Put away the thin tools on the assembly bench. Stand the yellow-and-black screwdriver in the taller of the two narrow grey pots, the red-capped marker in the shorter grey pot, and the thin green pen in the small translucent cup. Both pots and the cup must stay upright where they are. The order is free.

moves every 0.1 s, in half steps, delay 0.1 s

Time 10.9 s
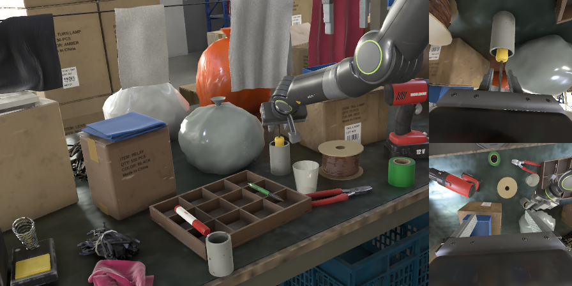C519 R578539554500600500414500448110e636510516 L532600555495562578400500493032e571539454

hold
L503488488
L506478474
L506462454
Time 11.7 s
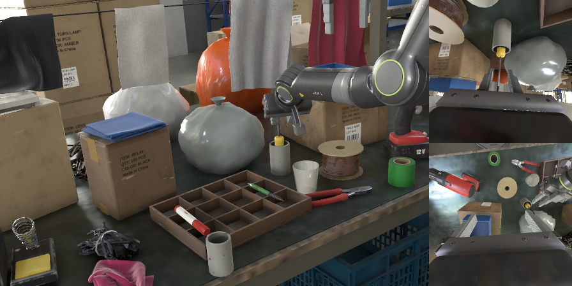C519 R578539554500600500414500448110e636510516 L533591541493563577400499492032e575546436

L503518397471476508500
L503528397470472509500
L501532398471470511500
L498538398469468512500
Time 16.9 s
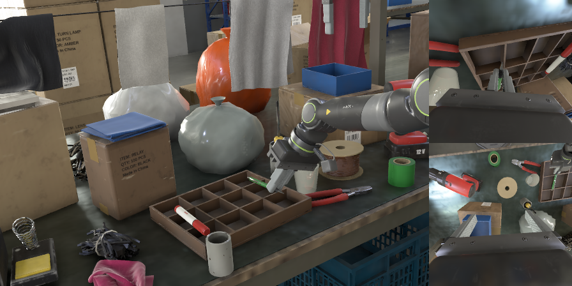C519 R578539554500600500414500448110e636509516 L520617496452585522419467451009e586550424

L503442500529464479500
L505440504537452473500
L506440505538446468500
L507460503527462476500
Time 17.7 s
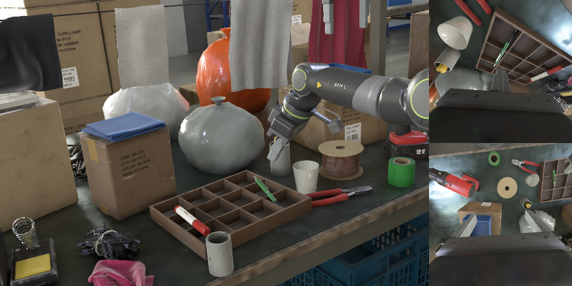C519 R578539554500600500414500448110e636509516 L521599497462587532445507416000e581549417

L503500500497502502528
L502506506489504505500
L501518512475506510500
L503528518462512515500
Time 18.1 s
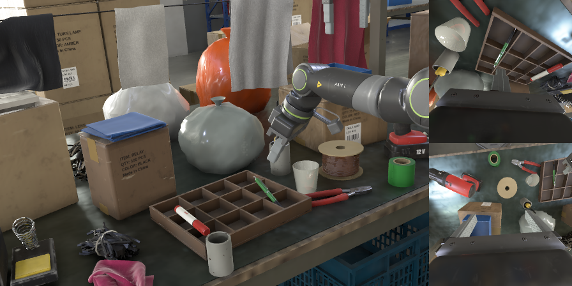C519 R578539554500600500414500448110e636509516 L521601498460588527444500417000e581549419

L502532520453514514500
L500534520450514513500
L497534517457514511500
L494536512470510507500
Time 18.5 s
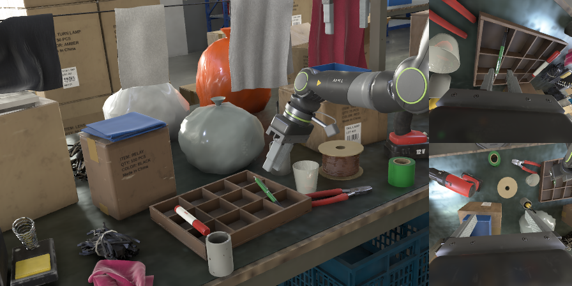C519 R578539555500600500414500448110e636509516 L520609503453588501437467430028e583548437

L489538505482504503500
L483538497
L481534494
L484530494
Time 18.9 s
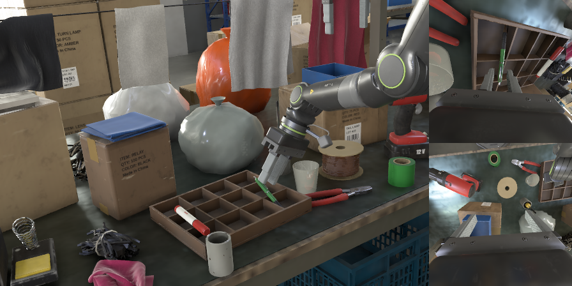C519 R578539554500600500414500448110e636509516 L517618504451587492436457436028e579544448

L489522498
L493514497
L499504498500502500472
hold
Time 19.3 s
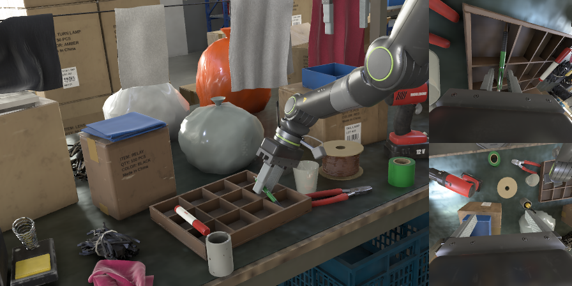C519 R578539554500600500414500448110e636510516 L514623503451587492436458436028e575541452

L503498498
hold
hold
hold
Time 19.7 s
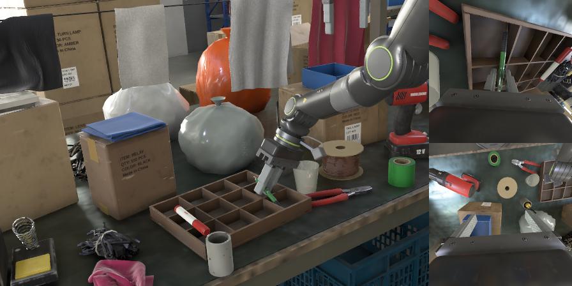C519 R578539554500600500414500448110e636510516 L514624503451587492435458437011e575541452

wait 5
L503496498
hold
L502496496
hold
hold
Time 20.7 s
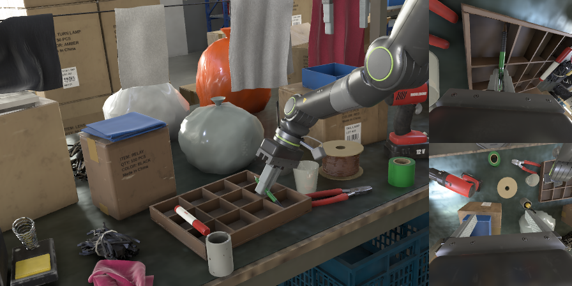C519 R578539554500600500414500448110e636509516 L514623503451587492435458437008e575541452

L505496497
L503494498
L503486498
L503472498
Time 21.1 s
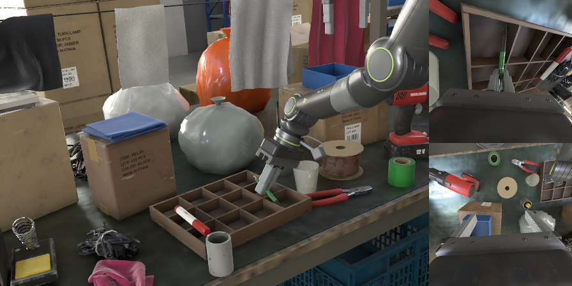C519 R578539554500600500414500448110e636510516 L514623503451587493435458437008e575541451

L504446499503500500500
L503422500507500503500
L501404502516502506500
L500392507525506507500
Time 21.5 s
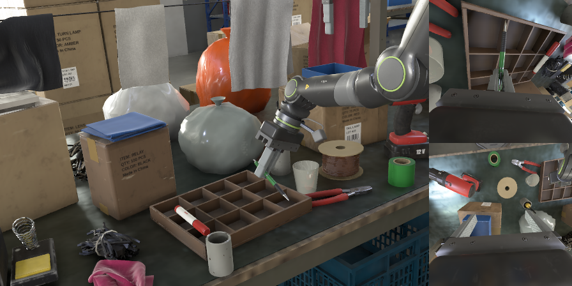C519 R578539554500600500414500448110e636510516 L514610503450587496435460435008e578544445

L505388514531508509500
L514390522537508510500
L532404541539508509500
L551424562539510509500
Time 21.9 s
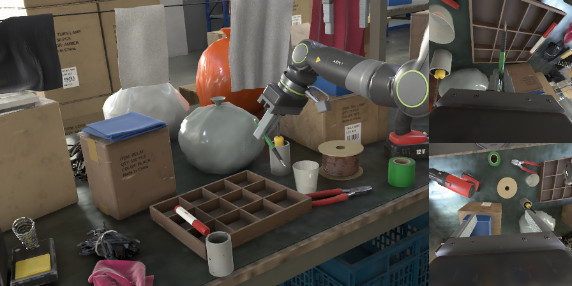C519 R578539554500600500414500448110e636509516 L516586507445581520434473430008e581548433

L566462575539510506500
L571498579539510506500
L563528568538510505500
L548542549535510504500
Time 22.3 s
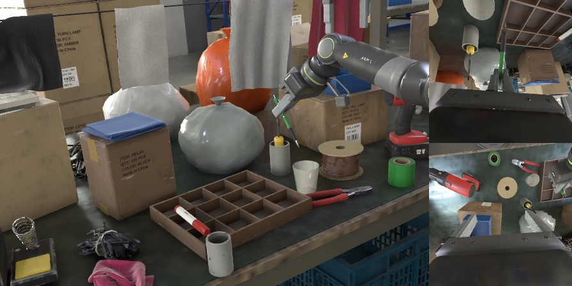C519 R579539554500600500414500448110e636509516 L530581523444569546430490430008e595551434

L530538528527508503500
L515524514516504501500
L506512505
hold
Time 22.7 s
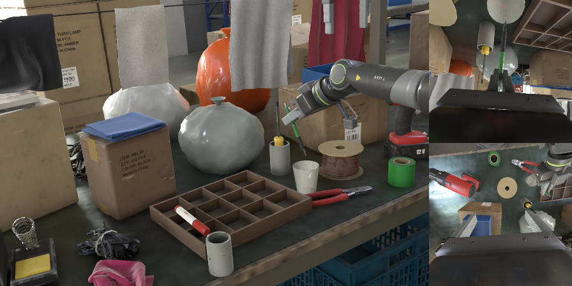C519 R578539554500600500414500448110e636509516 L535588529445559559427500432008e601551432

hold
L503498498
hold
hold
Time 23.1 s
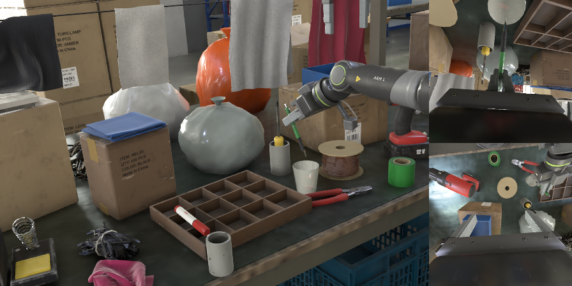C519 R578539554500600500414500448110e636509516 L535588529445559559427500432008e601551432

hold
L502500499
hold
hold
hold
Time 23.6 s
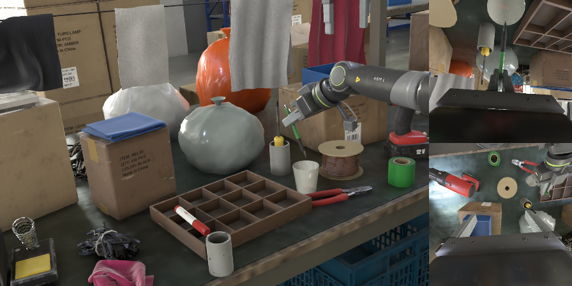C519 R578539554500600500414500448110e636509516 L535589529445559559427500432008e601551432

L503506500
L501518502499500498500
L502534499498502497500
L507548495495502496500
L509556491
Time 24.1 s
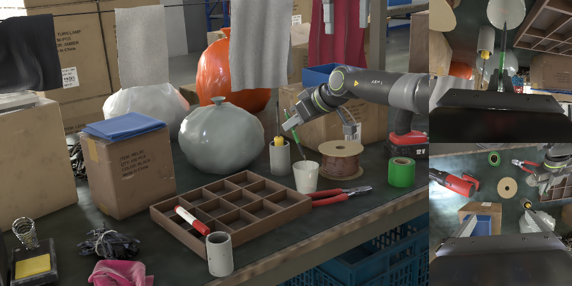C519 R578539554500600500414500448110e636509516 L535593529446560559426500432008e600551433

L509558491
L509550491
L508540494
L507526495
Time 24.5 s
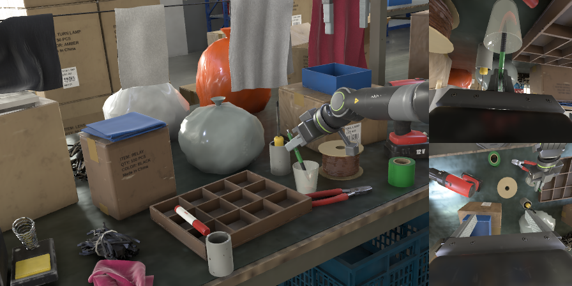C519 R578539554500600500414500448110e636509516 L536606528447562558426500433008e599551434

L505514497
hold
hold
hold
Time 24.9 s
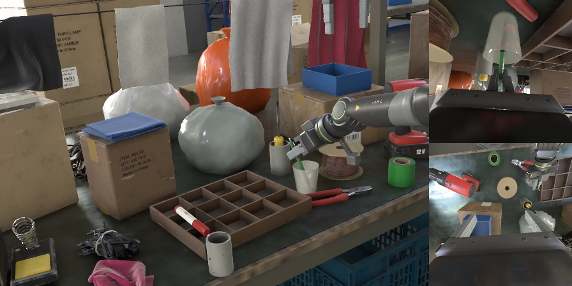C519 R578539554500600500414500448110e636509516 L536610527447562558426500433008e598551434

hold
L503498498500500500528
hold
hold
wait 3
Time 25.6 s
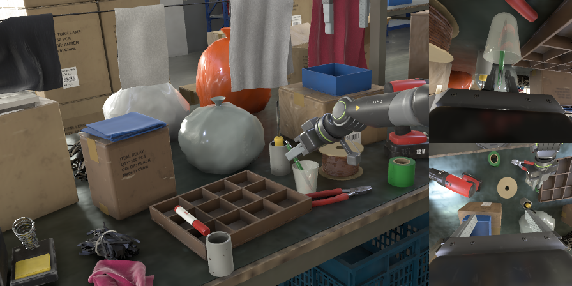C519 R578539554500600500414500448110e636509516 L537610527447562558426500433027e599551434

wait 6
L503496500
hold
hold
hold
L507492495
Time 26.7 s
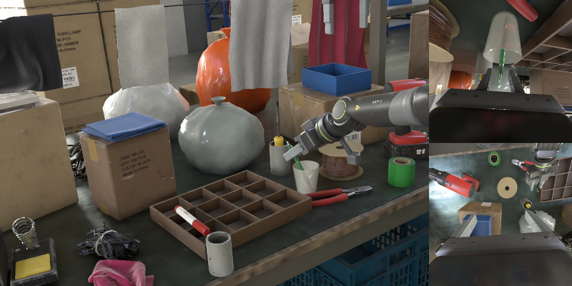C519 R578539554500600500414500448110e636509516 L537610527447562558426500433036e599551434

L513484488
L526472474
L532462462500498500500
L528458453503496498500
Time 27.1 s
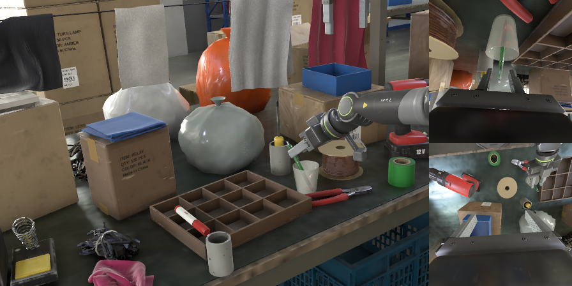C519 R578539554500600500414500448110e636509516 L540606523447562558426500433036e603551431

L514460448507492493500
L491474443515480480500
L469488439524468468500
L454494439528458460500
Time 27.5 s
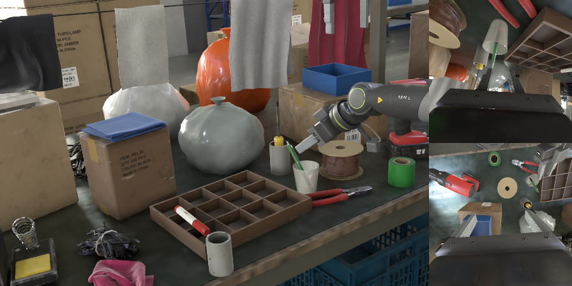C519 R579539554500600500414500448110e636509516 L541599511448563557435514425036e609552420

L451498442530454456500
L450498444532452455500
L450500444530450456500
L450500444531448458500
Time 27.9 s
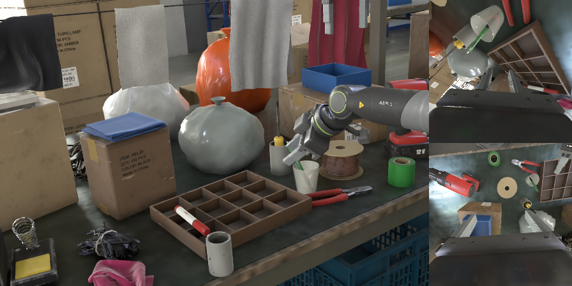C519 R578539554500600500414500448110e636509516 L529599498450568554475549416036e598552409

L449502446531448458500
L449502446530448459500
L447502447530446459500
L448504448530446459500
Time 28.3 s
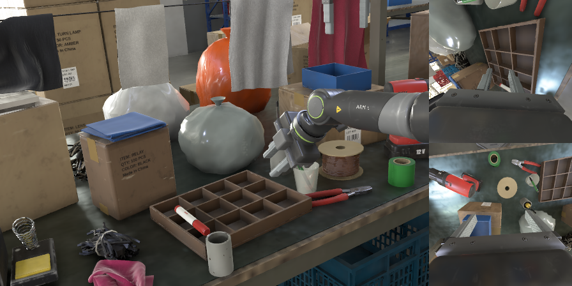C519 R578539554500600500414500448110e636509516 L517600486452571551526567431036e586549399

L447504450530446459500
L447504450528446460500
L447506450526444461500
L447508450528444463500
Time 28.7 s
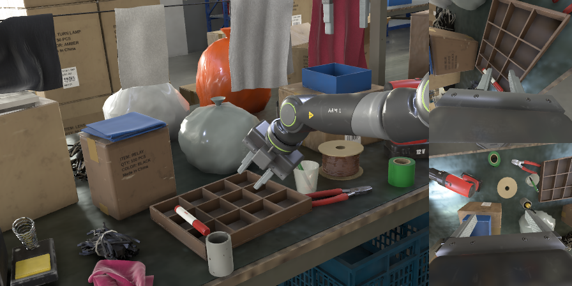C519 R578539554500600500414500448110e636509516 L505602475455576547570563466036e574543392

L446510452528444463500
L446512455528442463500
L445514458526442464500
L450520467523444466500
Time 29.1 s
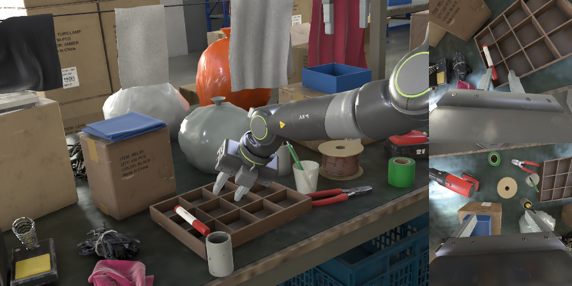C519 R578539554500600500414500448110e636509517 L492605464457579544590541514036e564537389

L458522479521448470500
L474518491515462480500
L490512500509478489500
L500504500504490495500
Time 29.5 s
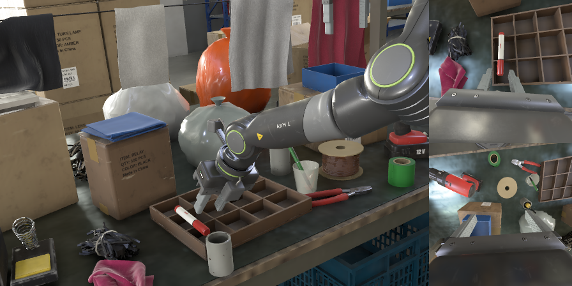C519 R578539554500600500414500448110e636509517 L483610461459582541585519549036e558535394

hold
hold
L503498500
hold
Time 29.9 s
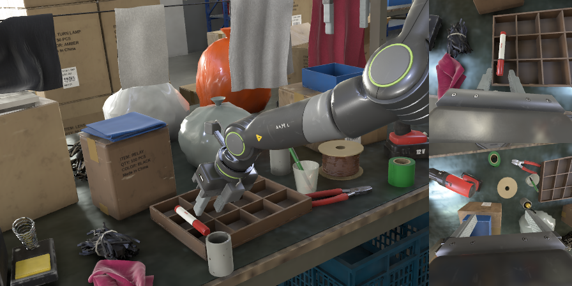C519 R578539554500600500414500448110e637510516 L483610461459582540584517551036e557535395

L499506506
L494514509
L488526514
L483536517
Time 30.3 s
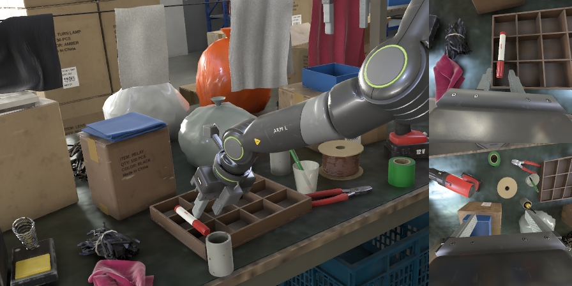C519 R578539554500600500414500448110e636509517 L482613462459582540584517551036e557536398

L482538520
L486532518
L491520511
L498510504
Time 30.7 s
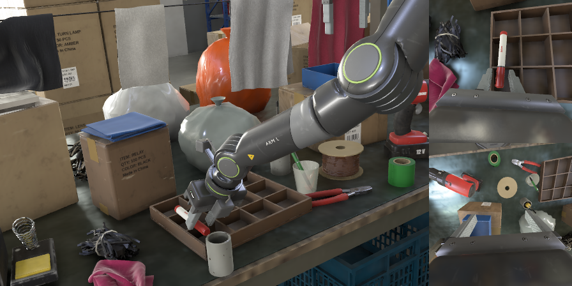C519 R578539554500600500414500448110e636509517 L477621467459582540584517551036e554536411

L503500500
hold
hold
L503496500501500502464
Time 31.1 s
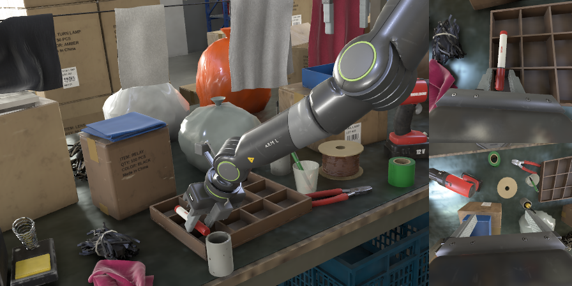C519 R578539554500600500414500448110e636510516 L477622467459582540584517551036e553536414

L503496500
L504496499500500500500
hold
hold
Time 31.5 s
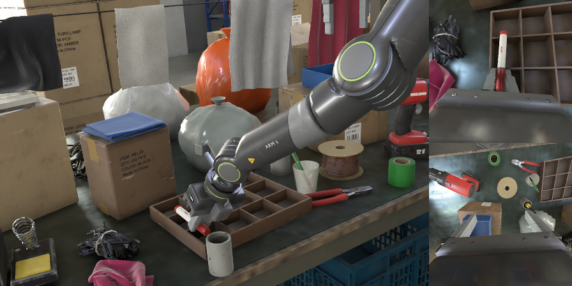C519 R578539554500600500414500448110e636510516 L477623467459582541584517551019e553536414

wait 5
L504494499
hold
L504494499
hold
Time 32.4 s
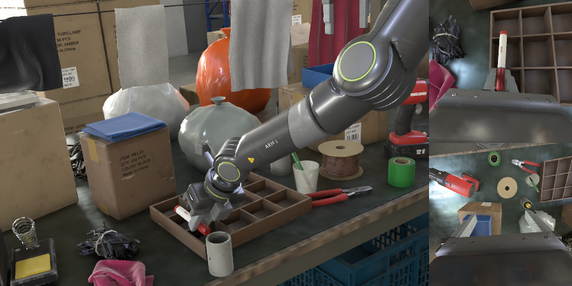C519 R578539554500600500414500448110e636510516 L477622467459582541584517551019e553536414

hold
L504488499
L504480499
L504464499
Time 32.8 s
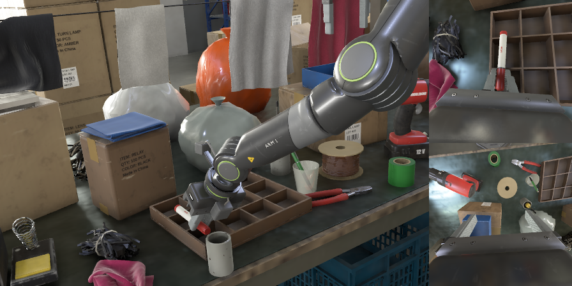C519 R578539554500600500414500448110e636510516 L477622467459582541584517551019e553536413

L504450499497502502500
L504440499487512509500
L502434496476522517500
L501430494463532524500
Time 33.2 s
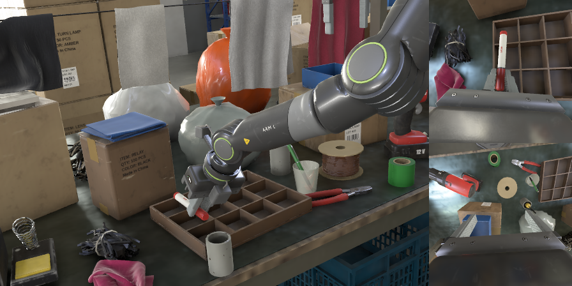C519 R578539554500600500414500448110e636510516 L477612467458582538586522547019e554536405

L500430493451540528500
L501432492444542528500
L502432486441544525500
L504434475441544520500
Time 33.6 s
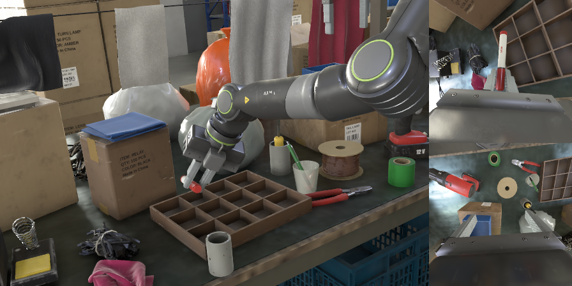C519 R578539554500600500414500448110e636510517 L477597465450584522586550508019e554534401

L509438464440544519500
L514450451437544515500
L517464441435542509500
L519480434435540505500
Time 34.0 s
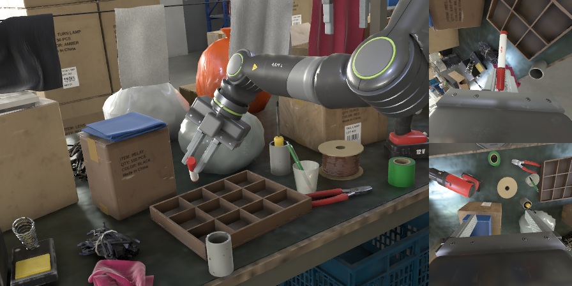C519 R578539554500600500414500448110e636510516 L478584458442581502572553455019e553533397

L520494432435540502500
L519506440438538500500
L517514451443532496500
L511514467458524496500
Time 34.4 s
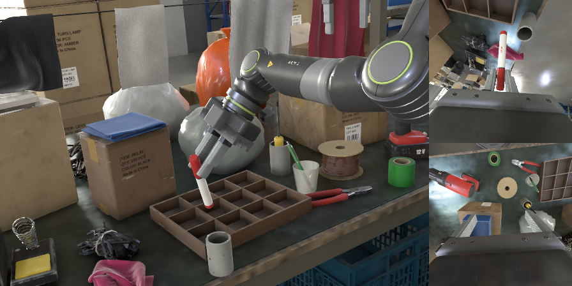C519 R578539554500600500414500448110e636510516 L482582444437576481551521417019e557535393

L507512483473514497500
L504506492487506499500
hold
hold
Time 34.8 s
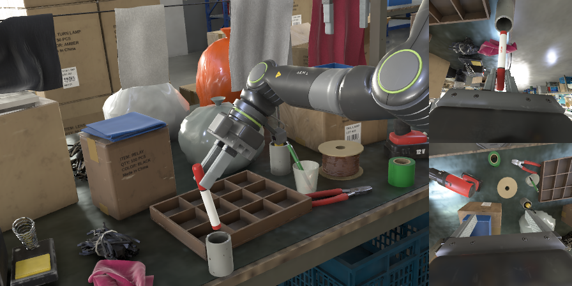C519 R578539554500600500414500448110e636509517 L483585439436572472540500408019e560537394

hold
L503496500
L503502500
L503510500
L504524502502500499500
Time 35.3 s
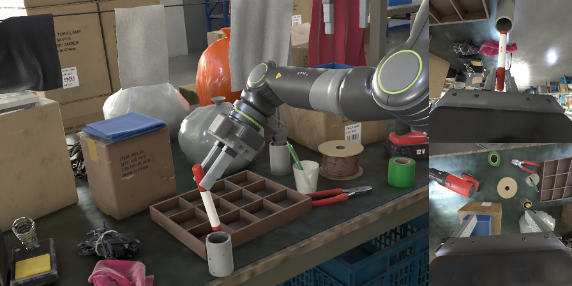C519 R578539554500600500414500448110e636509517 L483586439436572472540500408019e561537395

L507540503
L508552501
L508556501
L510550503
